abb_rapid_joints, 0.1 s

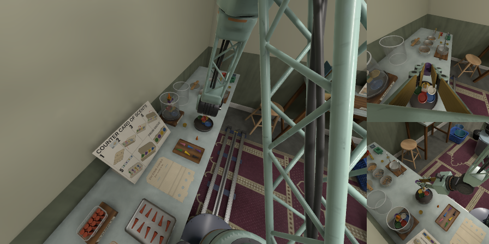R joints -37 36 135 27 -46 -4, 726 382 231, 79 19 -58, 22 -98 -1, 22. Torso joints 154. Base. Camera 50 244 781, 59 28 -76, 43 -90 0
MoveAbsJ [-36.7,35.6,135.2,26.8,-46.3,-4.5], vmax, fine, tool0;
g_MoveTo 21.7;
Set_torso [154.5];
Set_base [0.0,0.0,0.0];

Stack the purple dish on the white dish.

MoveAbsJ [-41.2,36.6,135.8,39.0,-48.5,-5.9], vmax, fine, tool0;
g_MoveTo 12.1;
Set_base [0.1,0.0,0.0];
